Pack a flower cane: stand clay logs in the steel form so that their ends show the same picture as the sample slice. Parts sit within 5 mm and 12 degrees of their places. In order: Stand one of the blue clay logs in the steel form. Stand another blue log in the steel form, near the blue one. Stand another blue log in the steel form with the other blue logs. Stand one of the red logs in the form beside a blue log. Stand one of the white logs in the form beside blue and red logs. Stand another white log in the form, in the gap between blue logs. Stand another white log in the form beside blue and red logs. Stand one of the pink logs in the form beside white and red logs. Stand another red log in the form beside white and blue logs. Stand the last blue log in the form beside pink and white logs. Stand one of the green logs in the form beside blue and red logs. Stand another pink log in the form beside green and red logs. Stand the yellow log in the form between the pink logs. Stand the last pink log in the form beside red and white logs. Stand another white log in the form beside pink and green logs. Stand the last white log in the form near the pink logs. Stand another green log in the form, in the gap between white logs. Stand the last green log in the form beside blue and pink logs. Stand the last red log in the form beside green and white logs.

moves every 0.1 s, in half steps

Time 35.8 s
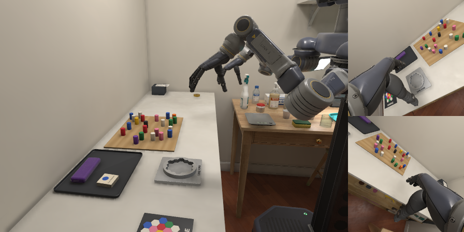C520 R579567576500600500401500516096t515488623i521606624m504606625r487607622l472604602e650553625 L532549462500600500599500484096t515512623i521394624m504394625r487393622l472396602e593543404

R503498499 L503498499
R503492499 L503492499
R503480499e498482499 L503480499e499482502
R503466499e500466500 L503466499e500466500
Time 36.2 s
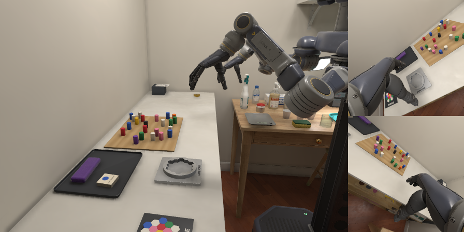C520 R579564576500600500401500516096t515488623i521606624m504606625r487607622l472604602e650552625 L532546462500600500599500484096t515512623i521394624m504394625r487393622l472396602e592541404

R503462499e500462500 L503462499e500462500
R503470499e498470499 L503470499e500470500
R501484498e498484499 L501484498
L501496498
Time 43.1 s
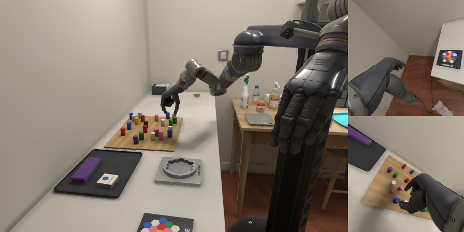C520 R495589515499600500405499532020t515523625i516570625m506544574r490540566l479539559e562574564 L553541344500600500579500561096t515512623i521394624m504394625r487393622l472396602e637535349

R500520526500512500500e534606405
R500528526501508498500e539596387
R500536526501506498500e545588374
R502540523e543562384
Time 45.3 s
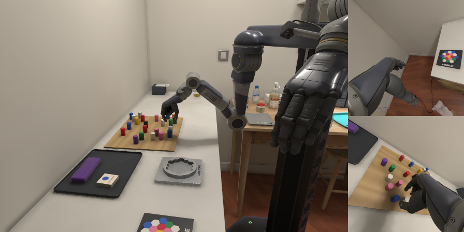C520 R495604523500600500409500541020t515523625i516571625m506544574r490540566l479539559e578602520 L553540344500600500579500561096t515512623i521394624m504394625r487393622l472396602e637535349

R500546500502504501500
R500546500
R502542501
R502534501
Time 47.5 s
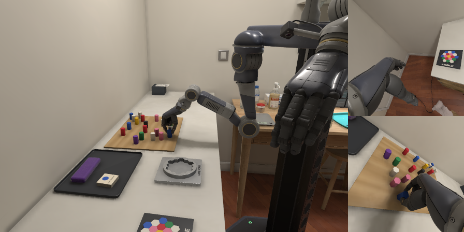C520 R495617523500600500409500542007t515533624i515565626m506544571r490540563l479539557e586603500 L553541344500600500579500561096t515512623i521394624m504394625r487393622l472396602e637535349

R502470501m500500497r500500497l501501498
R502450501500498500500m500500497r500500497l500500498
R503434499500496500500e459500566
R502436479498488499500m500500497r500500497l500500498e455498554
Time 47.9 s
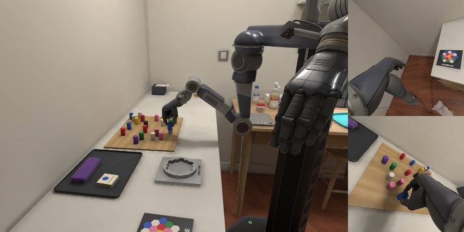C520 R495606522499600501408499540007t515533625i516565626m506544568r490540560l479540555e581603510 L553540344500600500579500561096t515512623i521394624m504394625r487393622l472396602e637535349

R501452441498478499500e464498533
R504472414500472500500e476498518
R505490402500468500500m500500497r500501498l500501498e486500510
R506498401500466500500
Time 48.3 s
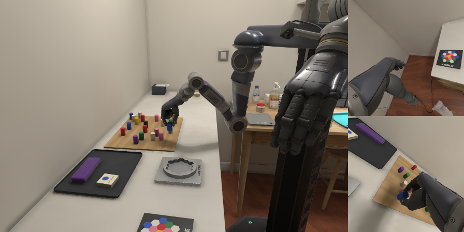C520 R495601503500600501402500519007t515533625i516565626m506544564r491541558l479541552e575603515 L553541344500600500579500561096t515512623i521394624m504394625r487393622l472396602e637535349

R506500401498464499500
R505500402498464499500m500501499r499501499l500501499
R505498405499464502500
R503498404499466502500
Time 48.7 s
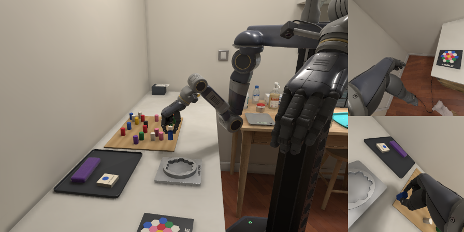C520 R496601481499600501400499491008t515533625i516565626m506545563r490542556l478542551e570602517 L553541344500600500579500561096t515512623i521394624m504394625r487393622l472396602e637535349

R504500400498466499500i501488496r500502499
R505500402498468499500e436484513
R505502405497470501500e441482506
R505516424497476501500e465490499
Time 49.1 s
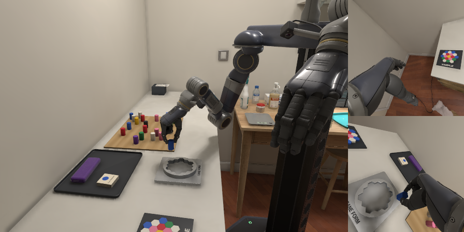C520 R497602459500600501405500468008t515532625i515564625m506545563r490543556l478542551e557599519 L553541344500600500579500561096t515512623i521394624m504394625r487393622l472396602e637535349

R502536453499484502500
R502542479499492502500
R503534495
R502520501
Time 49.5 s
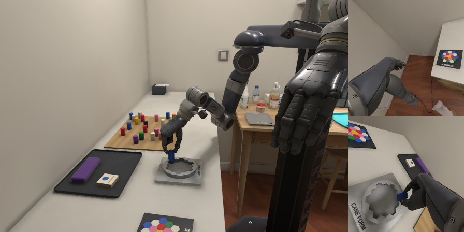C520 R497610454499600500407500463008t515532625i515564625m506545563r490543556l478542551e560600518 L554541344500600500579500561096t515512623i521394624m504394625r487393622l472396602e637535349

R501508503
hold
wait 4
R501500503
hold
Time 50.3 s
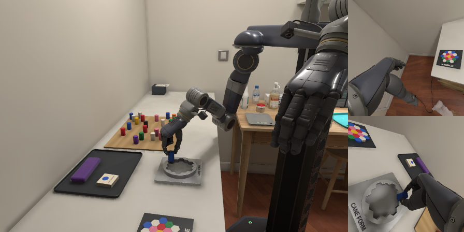C520 R497610455499600500407499463008t515532625i515564625m506545563r490543556l478542551e562601517 L553541344500600500579500561096t515512623i521394624m504394625r487393622l472396602e637535349

hold
hold
R501498503
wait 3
R502502501
R502504501502500501500
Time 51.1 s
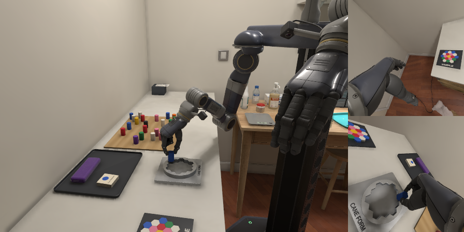C520 R497611455499600500407499463008t515532625i515564625m506545563r490543556l478542551e562601517 L553541344500600500579500561096t515512623i521394624m504394625r487393622l472396602e637535349

R502508501
R502512501
R502512501
R502508501
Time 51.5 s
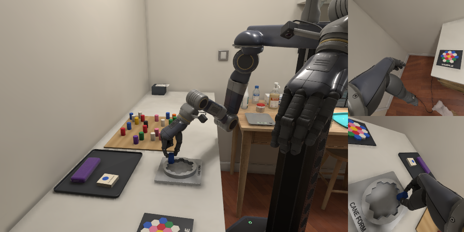C520 R497613455499600501407499463008t515532625i515564625m506545563r490543556l478542551e564601517 L553541344500600500579500561096t515512623i521394624m504394625r487393622l472396602e637535349

R499510504
R499512504
R501510503
R501506503
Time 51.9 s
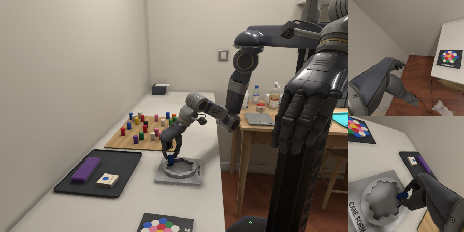C520 R497615455499600501407499463008t515532625i515564625m506545563r490543556l478542551e566602516 L553541344500600500579500561096t515512623i521394624m504394625r487393622l472396602e637535349

hold
hold
hold
Rt500506498i501494498
Rt500499500i500499500
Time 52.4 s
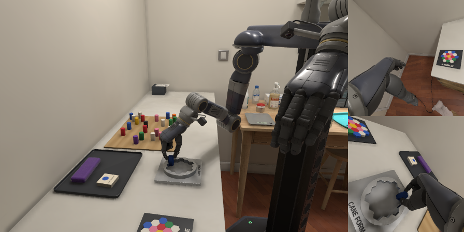C520 R497615455499600501407499463008t515532625i515565625m506545563r490543556l478542551e567602516 L553541344500600500579500561096t515512623i521394624m504394625r487393622l472396602e637535349

Rt500498500i500501500
Rt500498500i500503500
Rt500497500i500504500
Rt500492500i500506500m500500502r500499502l500499501
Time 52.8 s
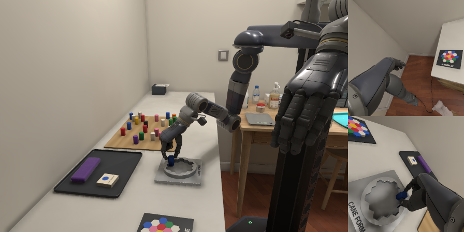C520 R497615455499600501407499463014t515529625i515568625m506545563r490543556l478542551e567602516 L553541344500600500579500561096t515512623i521394624m504394625r487393622l472396602e637535349

Rt500493500i500504500m500500506r500496503l501497503
Rt500496500i500501500r500499505l501498505
Rm500500506r500499504l500499503
Rr500501505l500500502
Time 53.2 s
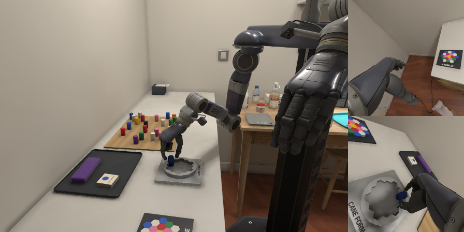C520 R497615455499600501407499463020t515523625i515571625m506545570r490541561l478539555e567602516 L553541344500600500579500561096t515512623i521394624m504394625r487393622l472396602e637535349

R501488503r500499505l500500502
R501470503m500500502
R498456511498504499500m500500502r500500502
R490450527498512499500r500500501l500500502
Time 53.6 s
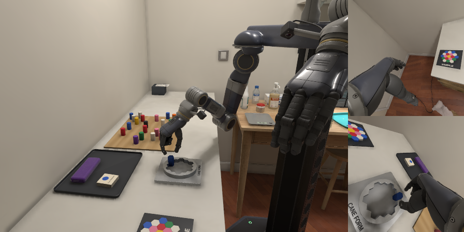C520 R496608457499600500406499466020t515523625i515571625m506544572r490540565l478539557e562601517 L553541344500600500579500561096t515512623i521394624m504394625r487393622l472396602e637535349

R479458546496520499500m500500502
R469480568492528497500e500498512
R466494581492532497500m500499501l501500501e514502512
R467500579493534500500e516502505
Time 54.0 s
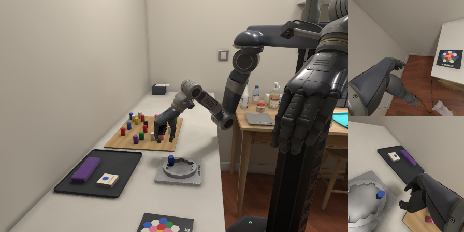C520 R489604471500600495401499487020t515523625i515571625m507544574r490540566l479539559e561600519 L553541344500600500579500561096t515512623i521394624m504394625r487393622l472396602e637535349

R468500574493534500500
R469500573493534500500
R471500569493534500500
R470500567493534500500
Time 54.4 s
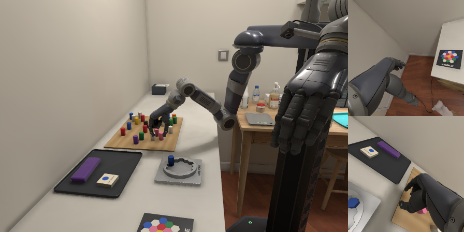C520 R482605486498599489401500513019t515523625i515571625m507543574r490540566l479539559e563601520 L553541344500600500579500561096t515512623i521394624m504394625r487393622l472396602e637535349

R471498565492534502500
R474498564493534503500
R474500564493534503500
R474500562493534503500
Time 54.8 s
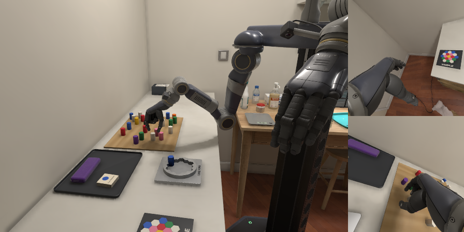C520 R475605500493599484408500538019t515523625i515571625m507543574r490540566l479539559e563601520 L553541344500600500579500561096t515512623i521394624m504394625r487393622l472396602e637535349

R475498560492534504500e491494513
R475498560492534504500
R476500561494534506500
R478500559494532506500
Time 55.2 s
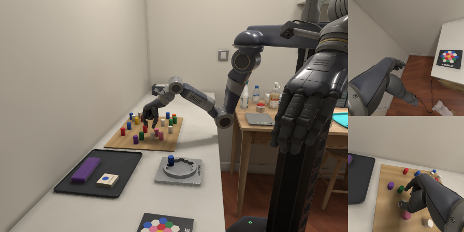C520 R469605513486597482420500561019t515523625i515571625m507543574r490540566l479539559e561600523 L553541344500600500579500561096t515512623i521394624m504394625r487393622l472396602e637535349

R476500558495532504500
R476500558495534504500
R476498558496534507500
R477498557496534507500
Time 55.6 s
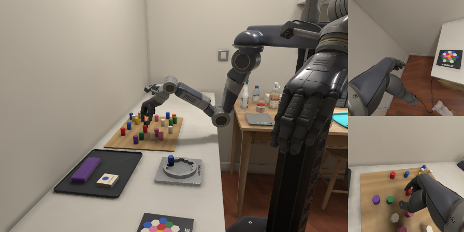C520 R463605526477596482438500579019t515523625i515571625m507543574r490540566l479539559e558598524 L553541344500600500579500561096t515512623i521394624m504394625r487393622l472396602e637535349

R477498557496534507500
R477500557496534507500e481490514
R476500558497534508500e480488516
R478500559497534508500e478488512
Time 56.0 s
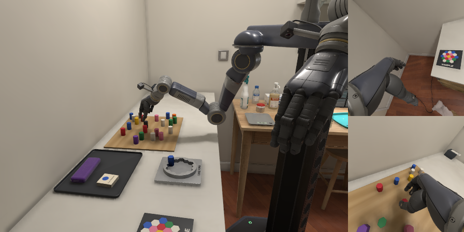C520 R457605539468594487461500592019t515523625i515571625m507543574r490540566l479539559e553596527 L553540344500600500579500561096t515512623i521394624m504394625r487393622l472396602e637535349

R476498558497534508500e475488510
R475498560499534509500e472486510
R475500560499534509500e471484512
R475500560499534509500
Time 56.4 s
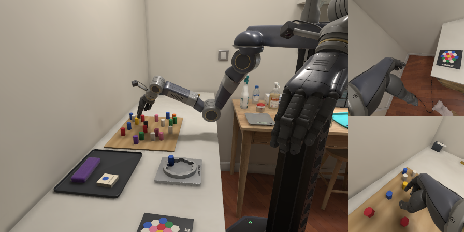C520 R451605552460591494486500599019t515523625i515571625m507543574r490540566l479539559e547593529 L553541344500600500579500561096t515512623i521394624m504394625r487393622l472396602e637535349

R474498562499534509500
R473498563500534507500
R471498565502534508500
R470498567502532508500
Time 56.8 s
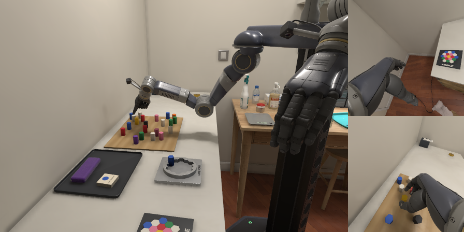C520 R444605567454589506512500599019t515523625i515571625m507543574r490540566l479539559e539587531 L553540344500600500579500561096t515512623i521394624m504394625r487393622l472396602e637535349

R470498571502532508500
R469498573502534508500
R469502568502532508500
R475506560503526507500
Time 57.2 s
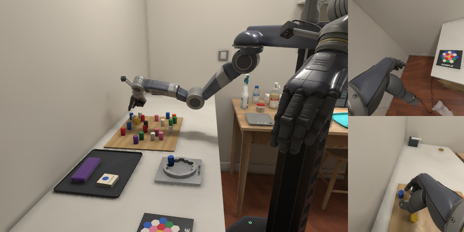C520 R436605583452586518536501593019t515523625i515571625m507543574r490540566l479539559e529578534 L553540344500600500579500561096t515512623i521394624m504394625r487393622l472396602e637535349

R482514541502518504500
R493520522
R499518509502502501500
hold
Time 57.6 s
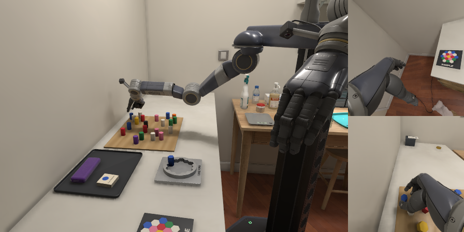C520 R434609588453585521541500591019t515523625i515571625m507543574r490540566l479539559e524572534 L553540344500600500579500561096t515512623i521394624m504394625r487393622l472396602e637535349

hold
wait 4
R504498498
hold
R504498498
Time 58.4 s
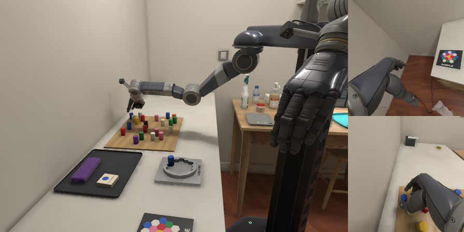C520 R434609587452585522541500591019t515523625i515571625m507543574r490540566l479539559e524573534 L553540344500600500579500561096t515512623i521394624m504394625r487393622l472396602e637535349

hold
hold
R507508504500504500500
R509518508500506500500
R506522506500504500500
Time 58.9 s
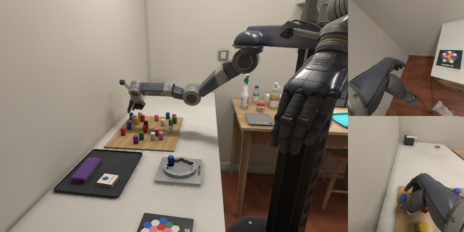C520 R435611588453585523543500590019t515523625i515571625m507543574r490540566l479539559e524572534 L553540344500600500579500561096t515512623i521394624m504394625r487393622l472396602e637535349

R503524502499504502500
R502520501
R502514501
R503506499
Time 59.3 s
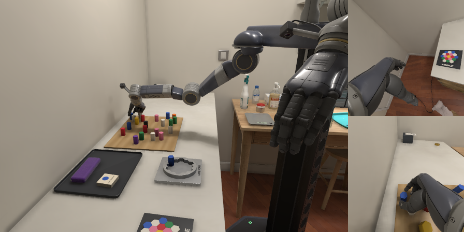C520 R435616588453585523545500589019t515523625i515571625m507543574r490540566l479539559e523572533 L553540344500600500579500561096t515512623i521394624m504394625r487393622l472396602e637535349

hold
hold
hold
Rt500506500i500495500
hold
